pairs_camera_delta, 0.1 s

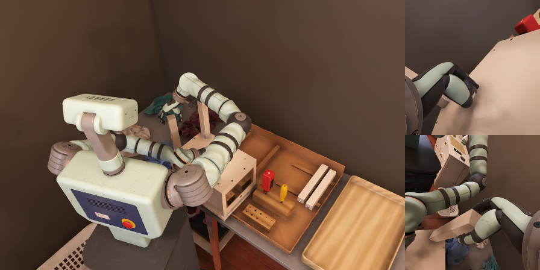R -133 -61 1387, 9 72 69, -99 13 -1, 59, tips 13 3 105, 18 75 105, 4 75 105. L 51 111 1517, 42 45 79, -67 74 -7, 0, tips 18 -37 68, 14 -43 105, 5 -37 62. Base. Camera 1373, -9 -72 -69

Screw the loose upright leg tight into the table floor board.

R: position x=+1 y=-1 z=+1 rotation rx=-0.1 ry=+0.0 rz=+0.0 grip=-10 thumb thumb_x=+0 thumb_y=+5 thumb_z=+0 index index_x=+0 index_y=-6 index_z=+0 middle middle_x=+0 middle_y=-5 middle_z=+0 | L: position x=+2 y=+5 z=+8 rotation rx=-0.3 ry=-0.6 rz=+0.4 thumb thumb_x=+0 thumb_y=+0 thumb_z=+0 index index_x=-2 index_y=-5 index_z=+0 middle middle_x=-1 middle_y=+0 middle_z=+0 | base forward=+0 left=+0 turn_left=+0.0
